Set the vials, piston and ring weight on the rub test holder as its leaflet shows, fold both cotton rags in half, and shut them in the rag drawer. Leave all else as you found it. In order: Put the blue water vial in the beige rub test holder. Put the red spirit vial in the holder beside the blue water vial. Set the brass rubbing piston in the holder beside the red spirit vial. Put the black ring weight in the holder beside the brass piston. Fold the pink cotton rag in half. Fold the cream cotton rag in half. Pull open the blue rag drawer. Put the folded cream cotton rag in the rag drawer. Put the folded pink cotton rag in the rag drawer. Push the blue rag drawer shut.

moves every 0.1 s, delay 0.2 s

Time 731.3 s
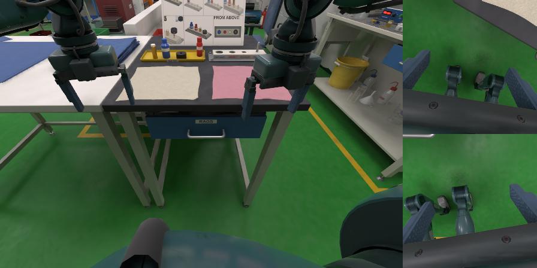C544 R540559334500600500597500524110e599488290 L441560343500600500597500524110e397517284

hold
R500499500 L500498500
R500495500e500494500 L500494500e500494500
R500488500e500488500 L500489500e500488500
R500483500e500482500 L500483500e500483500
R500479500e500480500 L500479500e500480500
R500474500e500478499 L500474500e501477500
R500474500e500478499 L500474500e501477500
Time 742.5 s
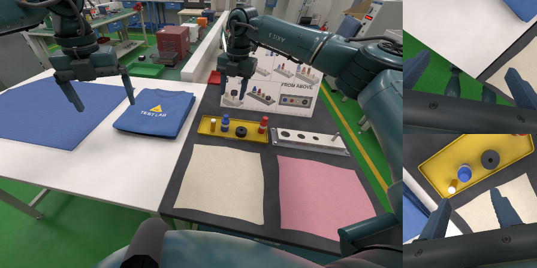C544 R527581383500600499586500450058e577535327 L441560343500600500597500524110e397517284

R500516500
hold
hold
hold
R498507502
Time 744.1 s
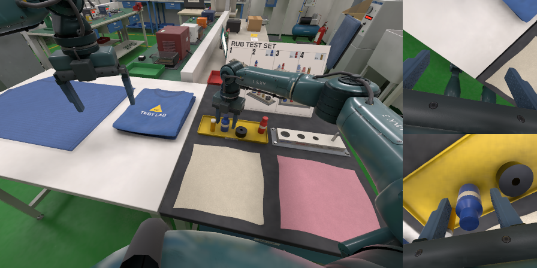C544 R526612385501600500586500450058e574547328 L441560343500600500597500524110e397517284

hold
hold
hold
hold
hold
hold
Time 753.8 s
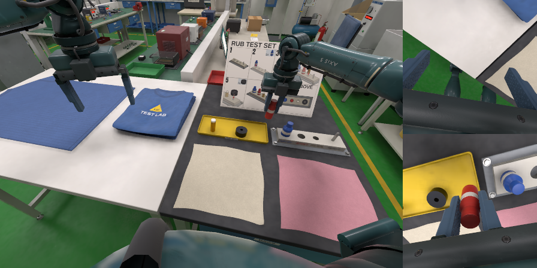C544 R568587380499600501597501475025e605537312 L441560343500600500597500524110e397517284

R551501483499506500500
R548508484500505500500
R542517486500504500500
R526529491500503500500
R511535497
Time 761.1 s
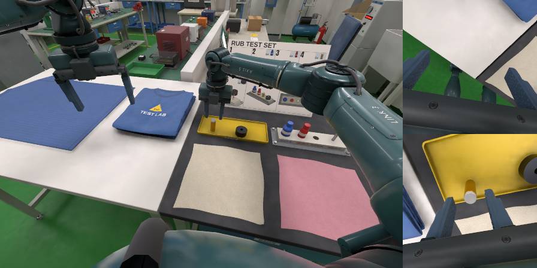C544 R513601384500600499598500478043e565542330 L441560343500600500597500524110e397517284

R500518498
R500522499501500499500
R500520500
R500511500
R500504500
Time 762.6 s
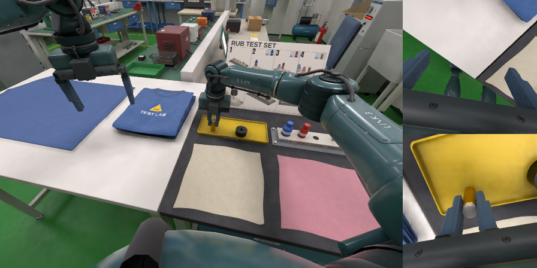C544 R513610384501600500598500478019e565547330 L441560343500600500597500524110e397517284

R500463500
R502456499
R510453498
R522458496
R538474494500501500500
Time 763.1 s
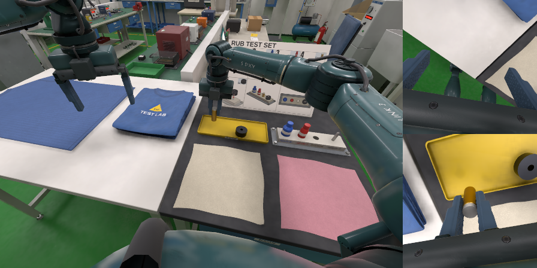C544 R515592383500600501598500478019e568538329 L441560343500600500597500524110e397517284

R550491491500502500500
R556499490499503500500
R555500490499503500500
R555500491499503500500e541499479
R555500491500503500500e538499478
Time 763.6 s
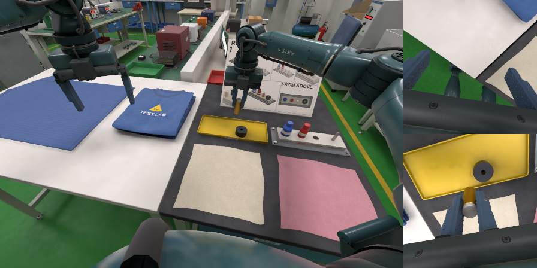C544 R540585379500600500597500475019e589536322 L441560343500600500597500524110e397517284

R556500491500503500500e535499477
R555500490500503499500
R555498491500503500500
R555499490500503500500
R556500490499503500500
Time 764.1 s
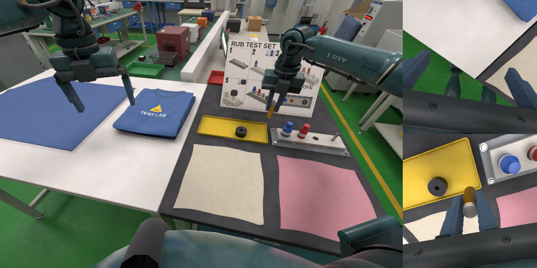C544 R568586374500600501595500470019e608536309 L441560343500600500597500524110e397517284

R555500491500503499500
R555499491500503499500
R555501491500503500500
R552507491
R545515493500501500500
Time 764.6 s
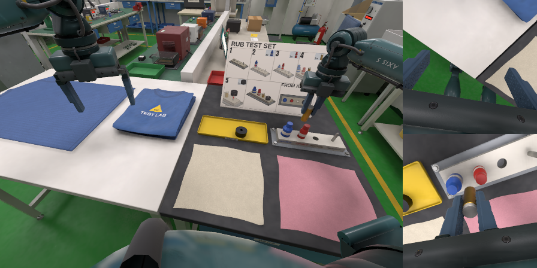C544 R598586369500600500593500465019e619538296 L441560343500600500597500524110e397517284

R529527495
R512535498
R502533500
R500525500
R500512500
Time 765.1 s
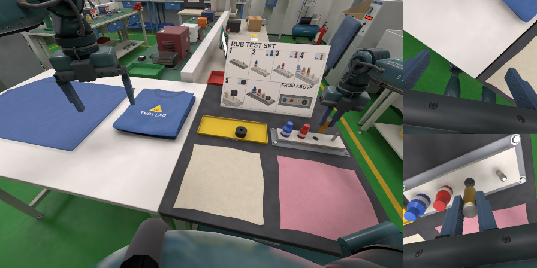C544 R611600366500600500593500464019e621541292 L441560343500600500597500524110e397517284

hold
R499500500
hold
hold
R499501500
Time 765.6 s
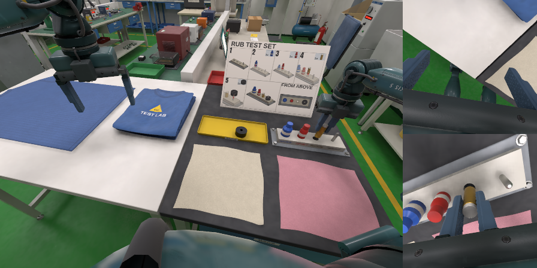C544 R611603366500600500593500464019e621541292 L441560343500600500597500524110e397517284

R498502500
R499504500
R500505500
R500505500
R500505500
R500505500
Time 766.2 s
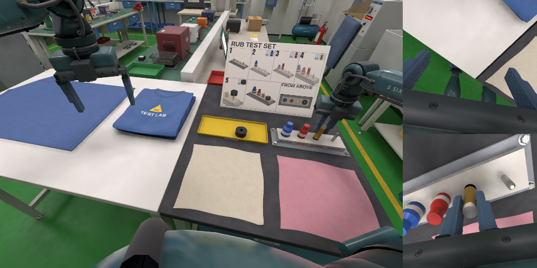C544 R610605366500600500593500464019e621542292 L441560343500600500597500524110e397517284

R500505500
R500505500
R500504500
R500504500
R500504500
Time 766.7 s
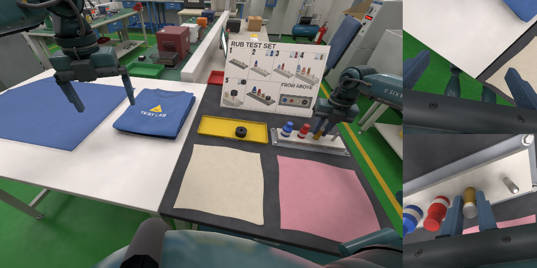C544 R610608366500600500593500464019e621542292 L441560343500600500597500524110e397517284

R500505500
R500505500
R500505500
R500504500
R500503500
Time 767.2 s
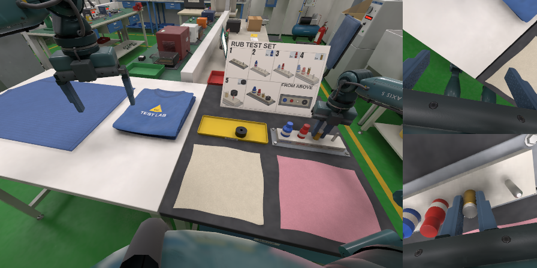C544 R610611366500600500593500464019e621543293 L441560343500600500597500524110e397517284

hold
hold
R500500500
hold
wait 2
R500501500500500500510
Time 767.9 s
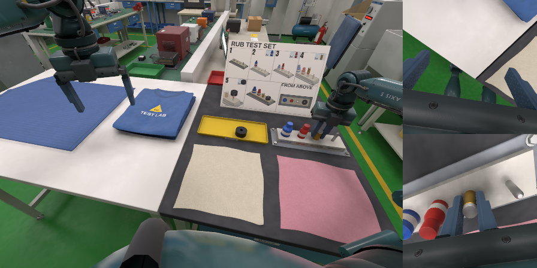C544 R610611366500600500593500464019e621543293 L441560343500600500597500524110e397517284

hold
hold
hold
R500498500
R500488500
R500476500
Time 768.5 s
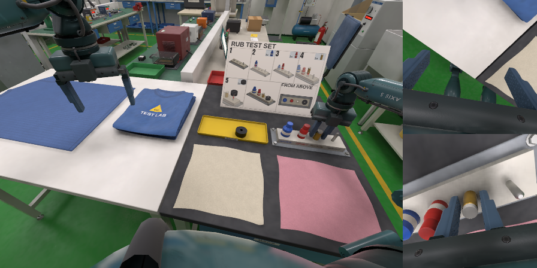C544 R610611366500600500593500464029e621543293 L441560343500600500597500524110e397517284

R499463500
R495455501
R479461504
R461475507500498500540
R449489509500497500540
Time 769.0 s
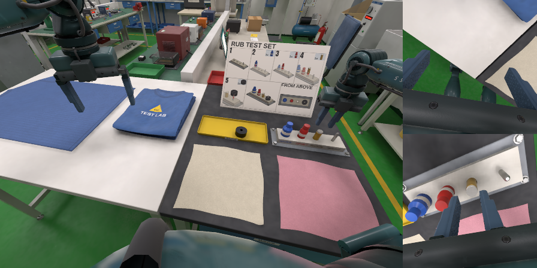C544 R607593367500600501593500464029e621540293 L441560343500600500597500524110e397517284

R445496510499497500540
R443500510499496500500
R442500510500496500500e479498526
R443500509500496500500e477497526
R444500509500496501500e474498526
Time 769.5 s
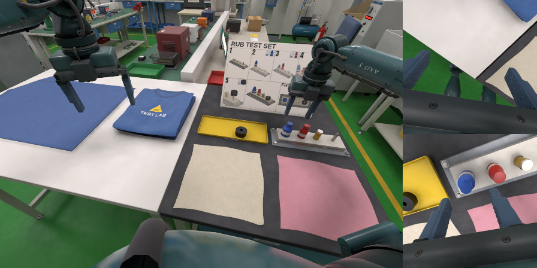C544 R579590372500600500595500470066e612540305 L441560343500600500597500524110e397517284

R444501510500496501500
R444501510500496500500
R447508509500496500500
R453518508500497500500
R470532505
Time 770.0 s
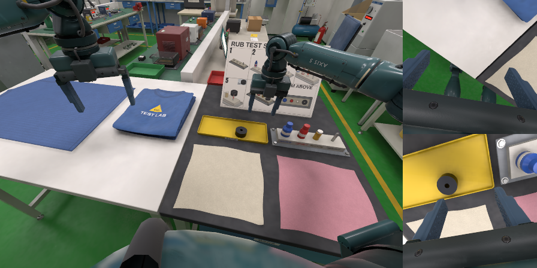C544 R550591378500600500597500477069e596540318 L441560343500600500597500524110e397517284

R487542502500499501500
R499541501
R501532500
R500518500
R500507500
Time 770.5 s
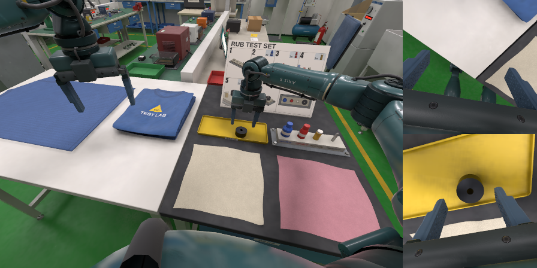C544 R542609379500600499598500478069e590547322 L441560343500600500597500524110e397517284

hold
hold
R500506500
R501511500
R501514500501500499500
R501511500
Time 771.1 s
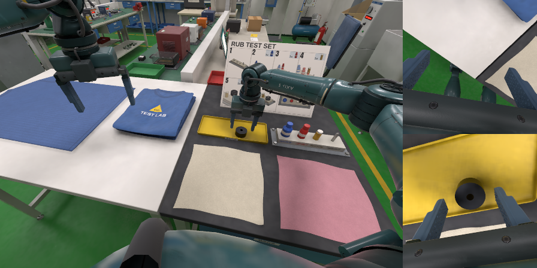C544 R542613379500600500598500478069e590549321 L441560343500600500597500524110e397517284

R500507499
R500503500
hold
R500500500500500500466
hold
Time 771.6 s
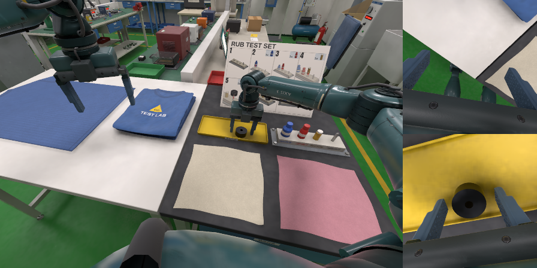C544 R542617379501600501598500478069e589550321 L441560343500600500597500524110e397517284

hold
hold
hold
hold
R500498500
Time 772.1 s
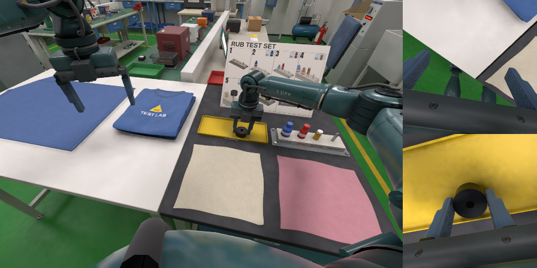C544 R542617379500600501598500478046e589550321 L441560343500600500597500524110e397517284

R500488500
R500474501
R501460500
R505453499
R520457496
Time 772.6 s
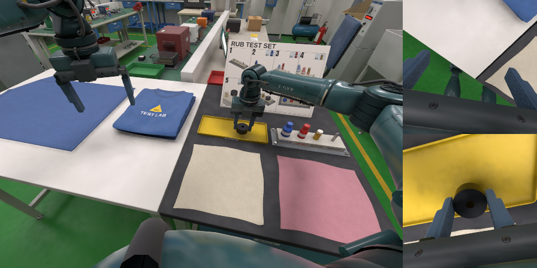C544 R542608379501600501598500478045e591547321 L441560343500600500597500524110e397517284

R537466494500502500500
R550481491499503500500
R555492490499503500500
R558498489500504500500e533496473
R558499489500504500500e530496473
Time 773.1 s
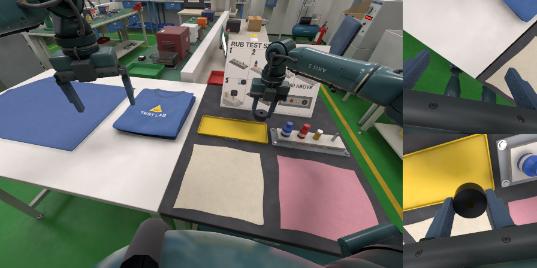C544 R561593375500600500597500475045e604541313 L441560343500600500597500524110e397517284

R558499489500504500500e527497472
R557499490500504500500
R557499490500504499500
R557499490500504499500
R558499490500504500500
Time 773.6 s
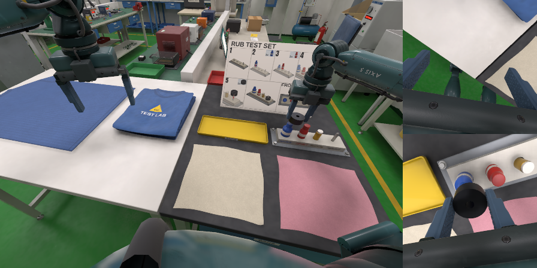C544 R592593369500600500595500468045e617540298 L441560343500600500597500524110e397517284

R557499490500503500500
R552502491
R545505492
R532510494
R520513496
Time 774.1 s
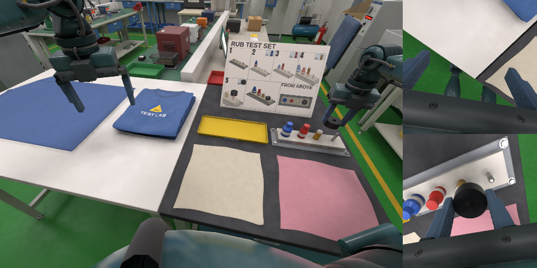C544 R619594364500600500593500464045e623540289 L441560343500600500597500524110e397517284

R508510498
hold
hold
hold
R500499500
hold
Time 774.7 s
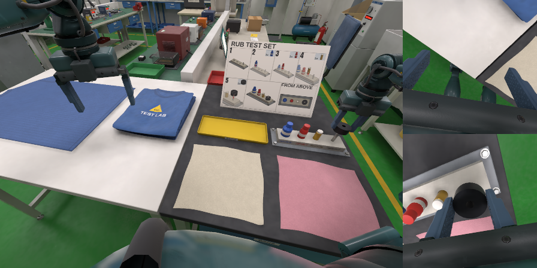C544 R625598363500600500593500464045e623541288 L441560343500600500597500524110e397517284

R500500500
R499502500
R499504500
R499505500
R499505500
R499505500
R500504500
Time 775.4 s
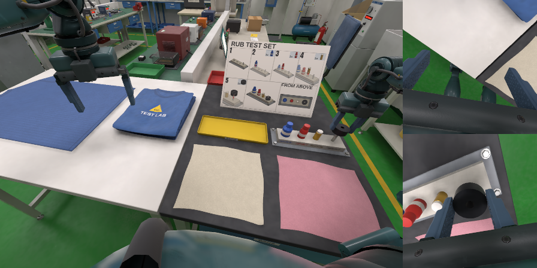C544 R624601363500600500593500464045e623541288 L441560343500600500597500524110e397517284

R500504500
R500504499
R500505499
R500505500
R500505500
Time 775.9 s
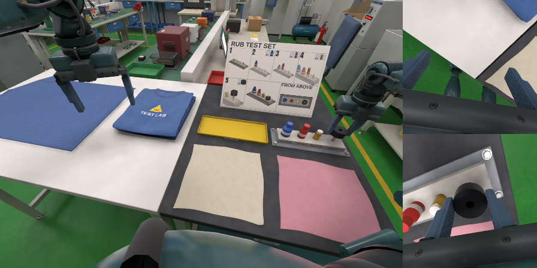C544 R624604363500600500593500464045e623542288 L441560343500600500597500524110e397517284

R500504500
R500504500
R500504500
R500505500
R500505499
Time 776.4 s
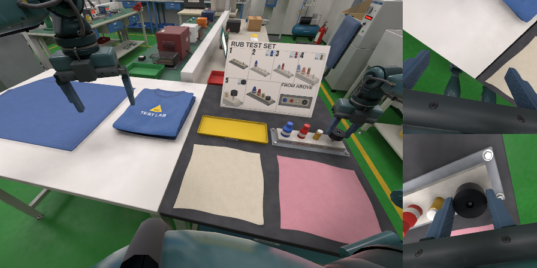C544 R624606363500600500593500464045e623542288 L441560343500600500597500524110e397517284

R500505500
R500504500
R500504500
R500504500
R500504500
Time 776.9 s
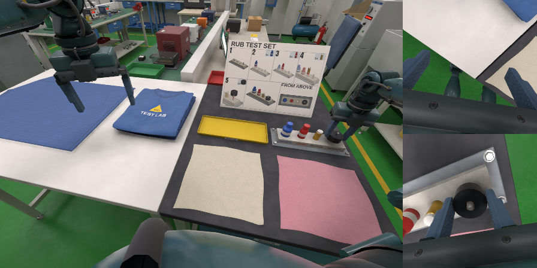C544 R624609363500600500593500464045e623543288 L441560343500600500597500524110e397517284

R500504500
R500505500
R500504500
hold
hold
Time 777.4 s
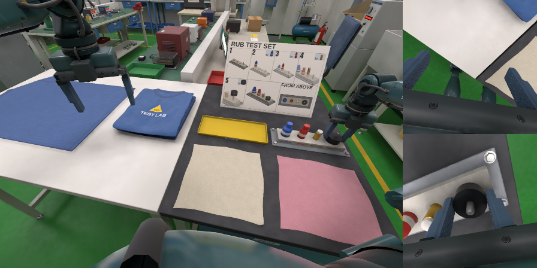C544 R625611363500600500593500464045e623543289 L441560343500600500597500524110e397517284

R500500500
hold
hold
hold
R500499500
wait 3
R500500500500500500510
hold
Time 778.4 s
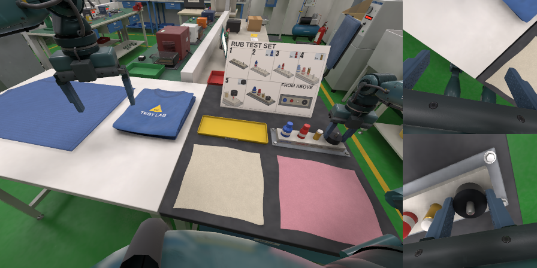C544 R624611363500600500593500464045e623543289 L441560343500600500597500524110e397517284

hold
hold
R500498500 L503502500500499500460
R500489499 L512507500500494500460
R499478499500501500500 L522512500500488500460
R497467499500503500500 L527515500500484500460
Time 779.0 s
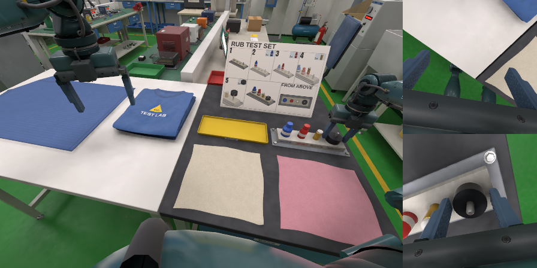C544 R624610363500600500593500464055e623543289 L442561343500600500597500526105e398517285

R490463500500506500500 L529515500500482500460
R474472498500509500500 L528515500500482500460
R459484496500511500481 L526515501500482500463
R451494494499512500500 L524514501500482499500
R448498494499514501500 L524513501500482499500
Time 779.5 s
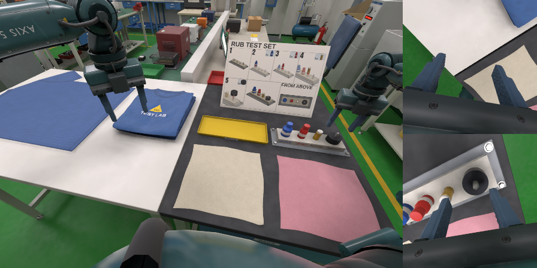C544 R617596363501600501589500455055e624541287 L456569343499600500585501553060e405519290

R448501494500515501500 L524513500500482500500
R448501495500515501500 L523514501500482500500
R448500495500515500500 L522514501500482500500
R448500495499515500500 L521515501500482500500
R449500494499516501500e489499518 L520517500501482500500
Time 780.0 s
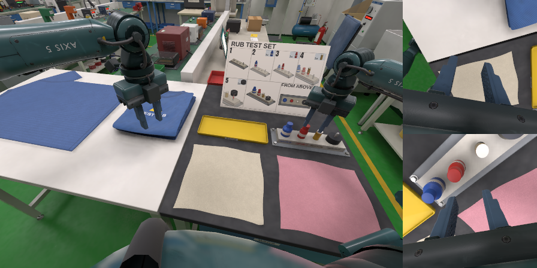C544 R590595360500600500575500434036e621542292 L468576344500600499563501578036e413521295

R449500494500516501500 L519518500501481500500
R448500494500516501500 L517519500500481499500e512504505
R448501494500516500500 L516520500500482499500
R449500495500516500500 L515522501500482500500
R449501495500515501500 L514524500500482500500
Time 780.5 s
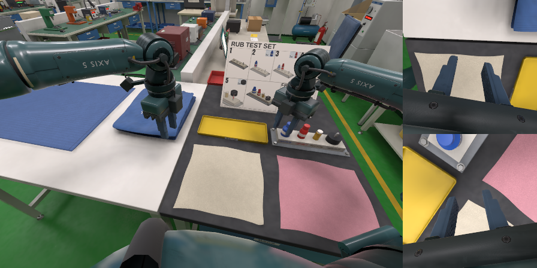C544 R563595357500600500553500415036e613542303 L478585344500600500533500594036e420524298

R450506495500514501500 L512525500500482500500
R456513495500513500500 L510527500500482500500
R472525497500512500500e483507513 L509529501500482500500
R487534498500510501500 L506531500500483500500
R497533500500508501500 L504530500501485500500
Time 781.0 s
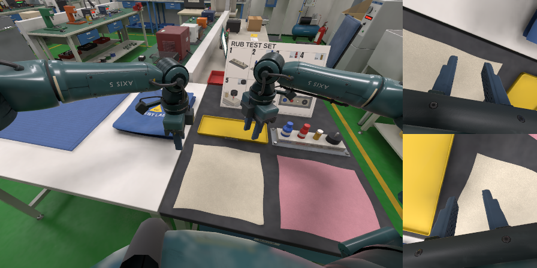C544 R538598355501600500530500405036e601545315 L484598344500600499501501600036e427530301

R499526500500505501500 L502526500501487500500
R500514500500503500500 L501514500
hold
R500500500 L500500499500500499500
hold
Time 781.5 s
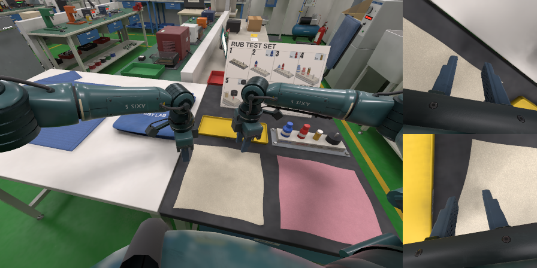C544 R537611355500600500520500402036e600549315 L486610344500600500480500598036e428535301

hold
B500499499
B497496491
B493491477
B488485460
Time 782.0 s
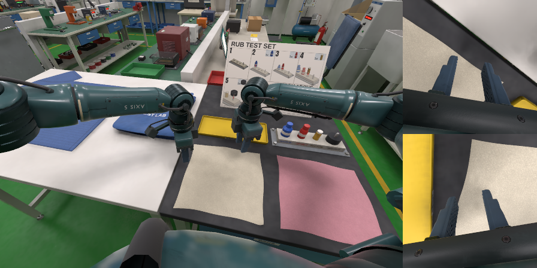C544 R537611355500600500520500402036e601549314 L486610344501600500480500598036e429535302

L502499500500500501500 B484479446
B480474436
B478472430
L500500499 B477471427
B478472428
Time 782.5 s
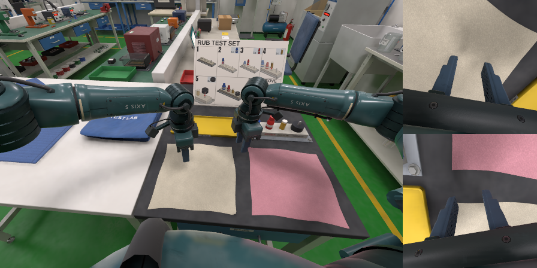C544 R537611355500600500520500402036e604549311 L486610344500600500480500598036e432535303

B479474433
B482478442
B486482454
B491488468
B495494483
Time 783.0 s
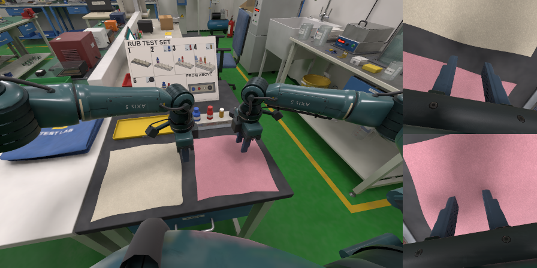C544 R536611355500600500520500402036e602549313 L486610344500600500480500598036e430535302

hold
hold
hold
hold
hold
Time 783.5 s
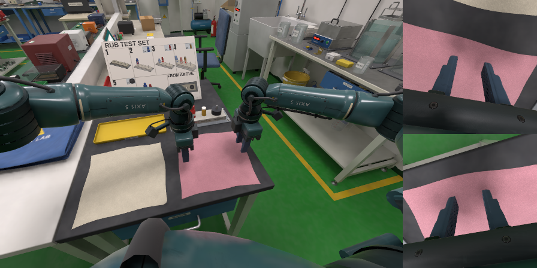C544 R537611355500600500520500402036e600549315 L486610344500600500480500598036e428535301

hold
hold
R502507499 L499508499
R505517497500501500500 L498518498500501500500
R507522496 L498523498
R505519497 L499520499500501500500
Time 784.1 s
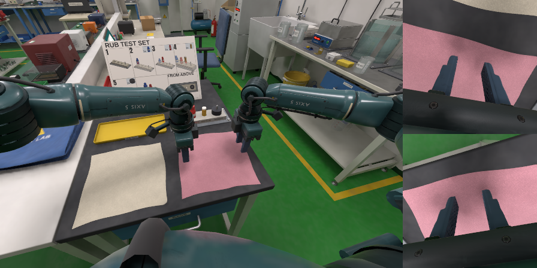C544 R537613355500600500520500402036e600550314 L485612344500600500480500598036e428537302

R503513498 L499514499500501500500
R502508499 L499508500
R501505499500501500500 L500505500
hold
L500504500
